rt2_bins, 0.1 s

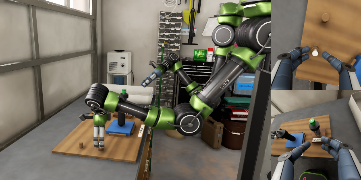R 508 -231 1012, 70 21 -68, 11 -98 -19, 27, tips 0 -23 145, 12 21 146, -12 21 146. L 638 220 850, 0 0 -100, 17 -99 0, 33, tips 0 25 145, 12 -24 146, -12 -25 146. Base. Camera 381 1000 1295, 14 -96 -25, -99 -15 3

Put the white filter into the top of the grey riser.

0 128 128 128 128 128 128 199 128 128 128 128 128 128 128 128 128 128 128 128 128 128 128 221 128 130 128 128 127 128 128 127 128 128 128 128
